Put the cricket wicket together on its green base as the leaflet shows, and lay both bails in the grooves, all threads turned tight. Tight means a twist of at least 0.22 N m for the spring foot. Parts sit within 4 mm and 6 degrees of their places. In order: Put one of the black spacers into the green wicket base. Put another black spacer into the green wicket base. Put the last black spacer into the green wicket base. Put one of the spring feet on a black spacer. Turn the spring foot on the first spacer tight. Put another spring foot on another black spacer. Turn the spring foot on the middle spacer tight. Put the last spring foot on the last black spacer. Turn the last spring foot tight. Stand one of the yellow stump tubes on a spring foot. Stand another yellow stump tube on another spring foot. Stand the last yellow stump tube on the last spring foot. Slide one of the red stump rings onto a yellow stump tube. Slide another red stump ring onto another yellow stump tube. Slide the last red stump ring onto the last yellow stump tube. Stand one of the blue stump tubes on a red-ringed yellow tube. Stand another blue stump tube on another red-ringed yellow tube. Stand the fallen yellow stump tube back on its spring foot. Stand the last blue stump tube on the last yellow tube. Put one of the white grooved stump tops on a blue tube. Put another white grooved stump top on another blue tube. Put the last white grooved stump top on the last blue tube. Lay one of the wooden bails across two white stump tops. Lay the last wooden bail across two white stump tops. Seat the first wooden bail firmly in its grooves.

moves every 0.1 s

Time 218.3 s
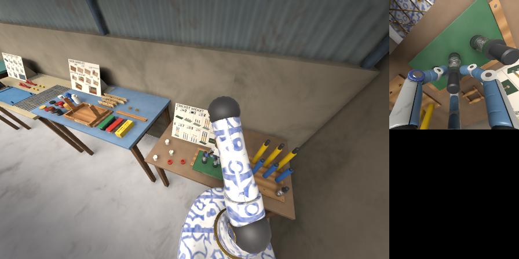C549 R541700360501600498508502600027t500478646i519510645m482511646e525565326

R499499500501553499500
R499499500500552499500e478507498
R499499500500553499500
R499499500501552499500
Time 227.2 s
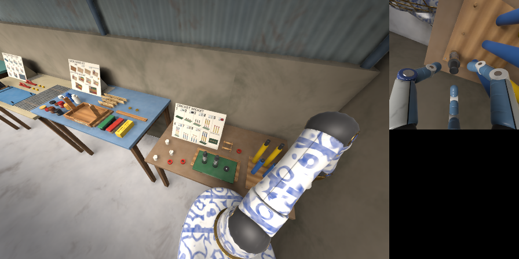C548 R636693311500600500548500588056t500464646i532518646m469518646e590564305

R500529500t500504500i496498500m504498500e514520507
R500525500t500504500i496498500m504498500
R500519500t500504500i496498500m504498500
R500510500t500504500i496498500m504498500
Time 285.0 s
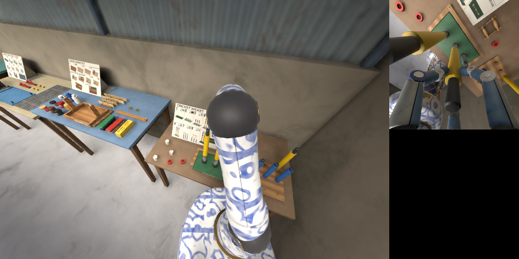C548 R541648361498600498600502498025t500480646i516510645m480512646e521542297

hold
Rt500513494i485492492m517489491
R500500500t500502499i497499499m503498499
Rt500499500i501500500m499500500
Rt500499500i501501500m499501500
Rt500498500i501501500m499501500
Rt500498500i502501500m499501500
Rt500492500i508504500m494503500
Rt500486500i513507500m489506500
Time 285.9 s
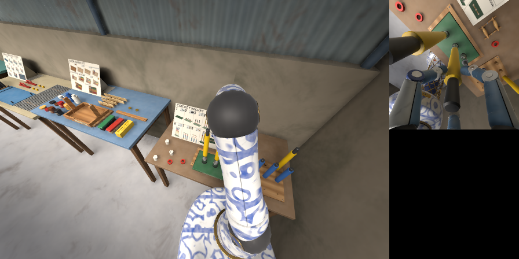C548 R541648361498600498600502498034t500475646i520512646m477514646e521542296

Rt500487501i513507501
R500491500501500500500
R500480500502500499500t500496500
R501467499501500498500
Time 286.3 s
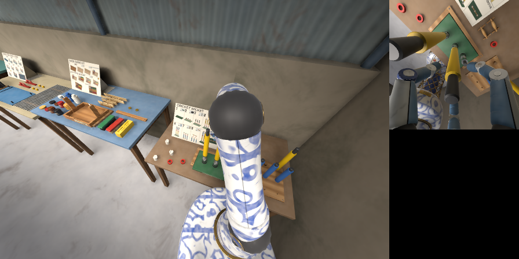C549 R541644361499600500600501498059t500462647i532519646m467519646e522541294

R500458499t500499500
R502456500
R506460500i501500500
R517469499
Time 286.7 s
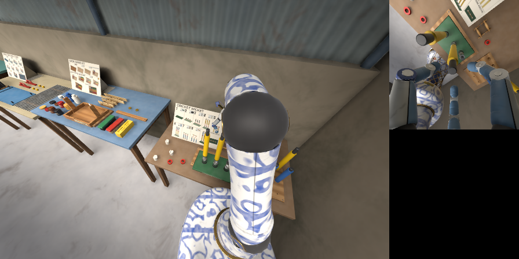C548 R542627361500600500600500499061t500461647i533519646m467519646e526537286

R529479498
R542490498
R551497498500500500500
R555503498e506504516
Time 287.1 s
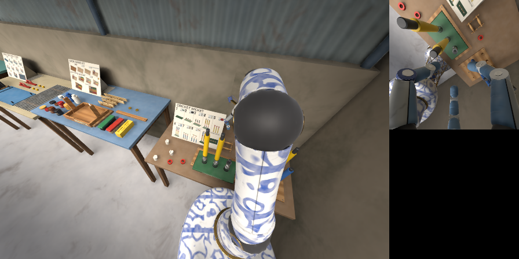C548 R558621360500600500600500499061t500461647i533519646m467519646e531537287

R555507497e507506520
R555510497e510508523
R554511498e513510524
R555513497e516512526
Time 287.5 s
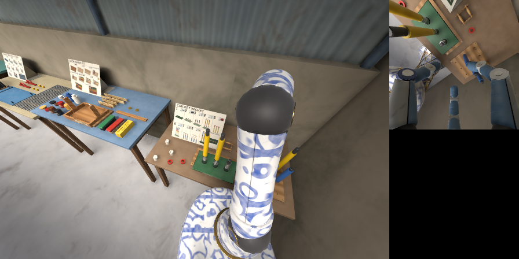C548 R582625359499600499600501499061t500461647i533519646m467519646e535540297

R554514497
R554515498501500499500
R554516498
R553517497
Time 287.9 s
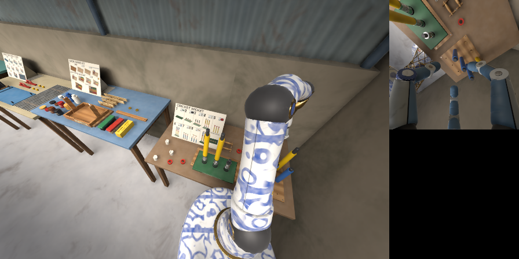C548 R604632358499600500600501499061t500461647i533519646m467519646e545547308

R553517497
R552518498
R551519498
R551520498
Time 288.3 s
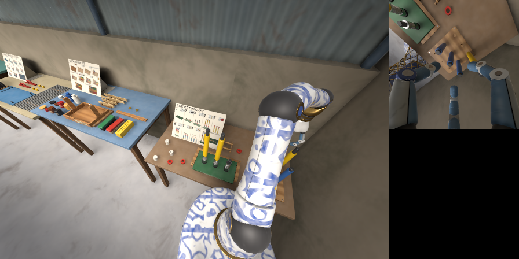C548 R627640357499600499600501499061t500461647i533519646m467519646e560556317

R550521498
R549523498
R547524498
R536522499
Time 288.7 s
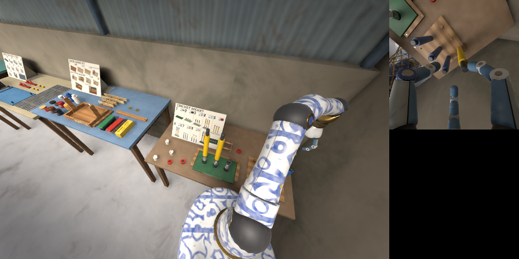C548 R648649356499600499600501498061t500461647i533519646m467519646e577569320

R524519500
R512512500
hold
hold
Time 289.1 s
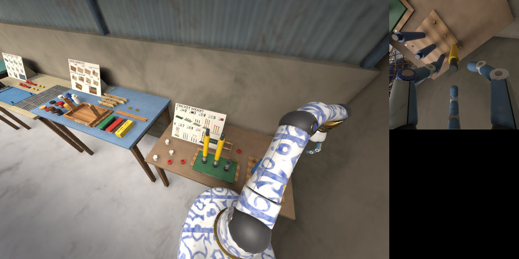C549 R655655355499600500600501498061t500461647i533519646m467519646e583575320

R499499501
R500500501t500502500i499499500m501499500
R499507501t500505500i496498500m504498500e497504505
R499517501t500505500
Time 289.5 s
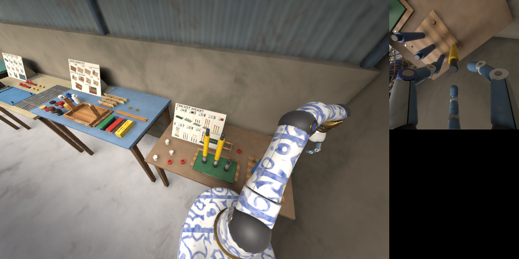C548 R654656356500600500600500498058t500463647i532518646m468519646e583575321

R499528501t500505500i496498500m504498500
R500534500t500505500i496498500m503498500
R499532500t500505500i496498500m503498500
R499526500t500505500i496498500m503498500
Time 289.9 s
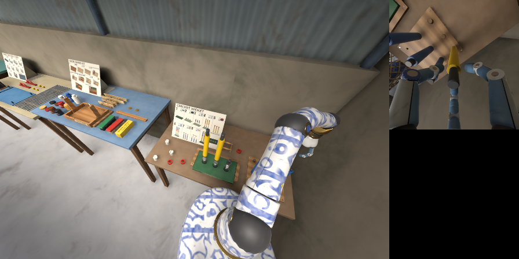C548 R654669356499600500600501498047t500470647i528516646m472516646e584581324

R500520499t500505500i496498500m503498500
R500514500t500505500i496498500m503498500
R500508500t500505500i496498500m503498500
R500503500t500505500i496498500m503498500
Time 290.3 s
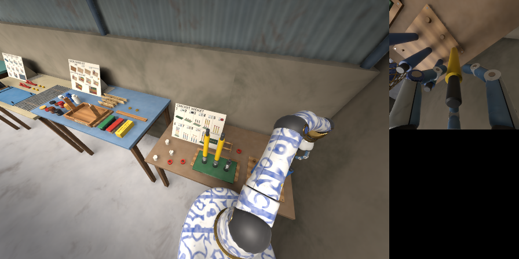C548 R654676356500600500600500498037t500476647i523514646m476514646e585583324

R500501500t500505500i496498500m503498500
Rt500505500i496497500m503498500
R500500500t500505500i496497500m503498500
Rt500502499i498498499
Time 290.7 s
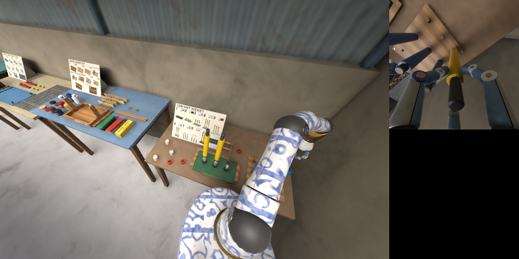C548 R654676356500600500600500498029t500481647i520512647m478513647e585584325

Rt500510495i487492493m513493494
Rt500518490i477487486m523487487
R500499500t500522487i473485482m527484483
R500491500t500521488i474485483
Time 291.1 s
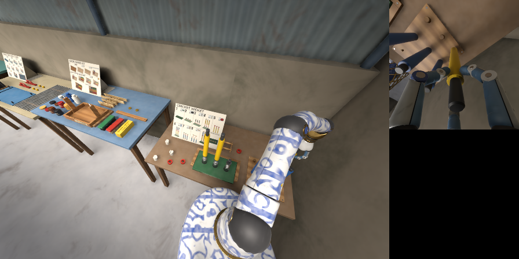C548 R654676356500600500600500498025t500483645i518511646m480512646e585584325

R500480500t500520489
R497469501
R492462502
R481459506
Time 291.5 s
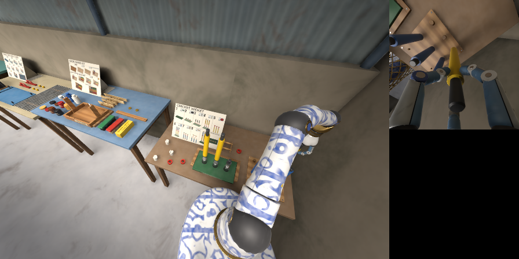C548 R652662356500600500600500498025t500483645i518510646m480512646e582577323

R469461511
R460466513
R454470513e462476499
R450473512i474486483
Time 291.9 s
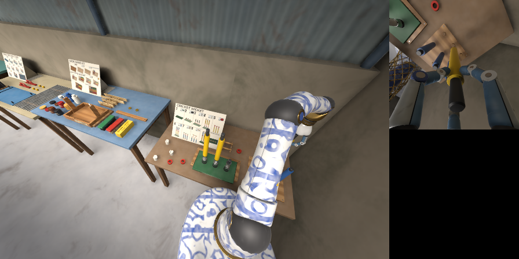C548 R635648362500600501600500498025t500483645i518510646m480512646e568565322

R448476510
R448478507
R446479503
R446482499
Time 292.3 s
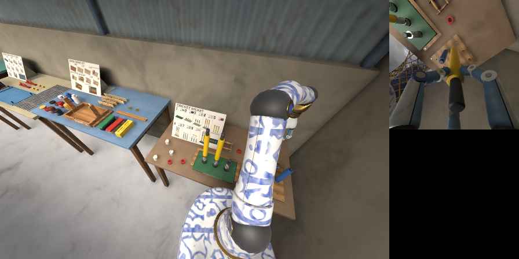C549 R612639364501600501600499499025t500483645i518510645m480512646e552555317

R445483496
R446485491t500519490i474487484e467478475
R445486488
R446488484
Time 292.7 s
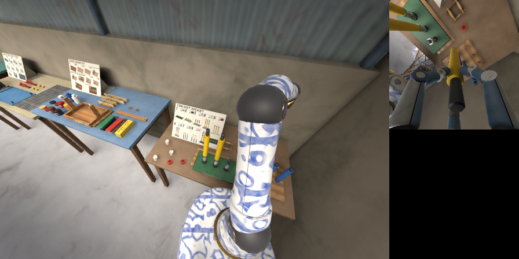C549 R590633360501600501600499499025t500483645i518511645m480512646e538545305

R447490480
R449493478
R451495477
R461501480
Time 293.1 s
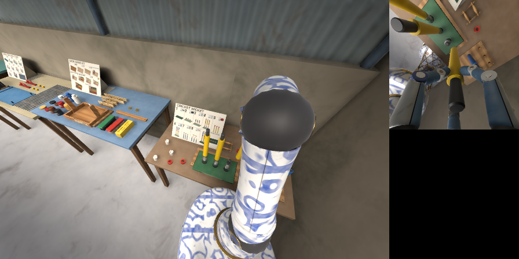C548 R569630351501600501600499499025t500483645i518511645m480512646e533536286

R473506485
R485506492
R494502497
R499499500499500501500
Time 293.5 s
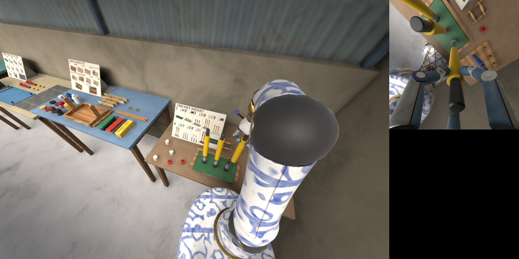C548 R563632348500600500600500499025t500483645i518511645m480512646e534534280

hold
hold
R494505508
R489511515500500499500
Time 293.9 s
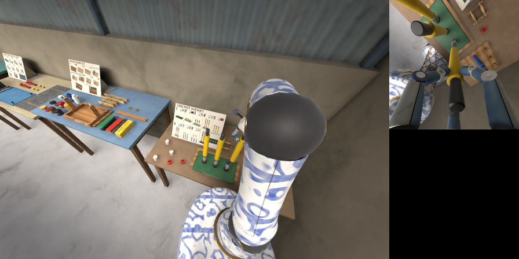C548 R562633351500600500600500499025t500483645i518511645m480512646e533535282

R490516515
R495517508500500499500
R498516502500500499500
R499514500
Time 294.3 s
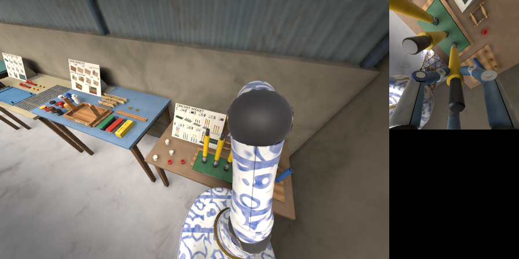C548 R560640353502600499600498499025t500483645i518511645m480512646e528538289

R500516500
R500519500
R500517500
R500514500
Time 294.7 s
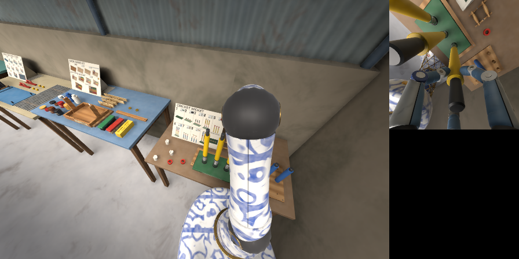C549 R560648353502600499600498499025t500483645i518511645m480512646e527540293

R500508499
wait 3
Rt500510495i486493493m515492493
R500501500t500499500i499500500m501500500
Ri501500500m499500500
